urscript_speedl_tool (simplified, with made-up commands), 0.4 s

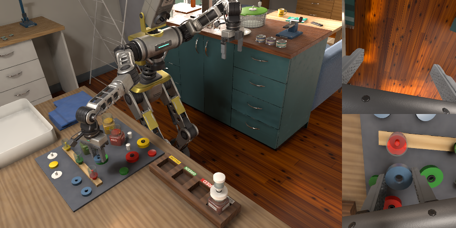R -360 786 886, 0 100 0, -86 0 51, 41. L 258 563 1347, 0 100 0, 76 0 65, 110. Base. Camera 894, -4 56 83, 100 8 0

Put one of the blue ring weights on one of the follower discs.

right: speedl(in_tool([0.019, 0.263, -0.010, 0.00, 0.00, 0.00]), a=5)
right: rq_move(179)
left: speedl(in_tool([0.000, 0.000, 0.000, 0.00, 0.00, 0.00]), a=5)
left: rq_move(0)
set_base([0.000, 0.000, 0.000])
